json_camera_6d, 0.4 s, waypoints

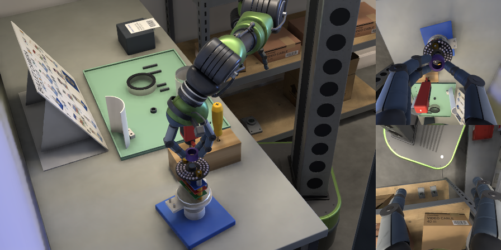R 264 -234 2238, -2 86 51, -92 19 -35, 126, tips 0 -75 146, 12 74 147, -12 74 147. L 6 58 1215, 6 77 64, -96 21 -16, 22, tips 0 19 145, 12 -21 146, -12 -20 146. Base. Camera 1902, -4 -77 -63
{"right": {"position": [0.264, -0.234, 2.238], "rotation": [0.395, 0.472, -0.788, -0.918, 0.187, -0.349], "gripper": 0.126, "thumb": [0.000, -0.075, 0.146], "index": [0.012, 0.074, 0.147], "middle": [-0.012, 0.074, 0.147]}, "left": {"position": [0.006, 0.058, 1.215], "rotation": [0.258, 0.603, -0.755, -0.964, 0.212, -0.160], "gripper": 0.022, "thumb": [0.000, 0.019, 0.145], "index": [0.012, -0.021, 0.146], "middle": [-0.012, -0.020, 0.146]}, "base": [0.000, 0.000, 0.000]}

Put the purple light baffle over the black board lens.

{"right": {"position": [0.264, -0.234, 2.238], "rotation": [0.395, 0.472, -0.788, -0.918, 0.186, -0.349], "gripper": 0.126, "thumb": [0.000, -0.075, 0.146], "index": [0.012, 0.074, 0.147], "middle": [-0.012, 0.074, 0.147]}, "left": {"position": [0.006, 0.062, 1.219], "rotation": [0.258, 0.604, -0.754, -0.963, 0.220, -0.154], "gripper": 0.008, "thumb": [0.000, 0.014, 0.144], "index": [0.012, -0.017, 0.146], "middle": [-0.012, -0.017, 0.145]}, "base": [0.000, 0.000, 0.000]}
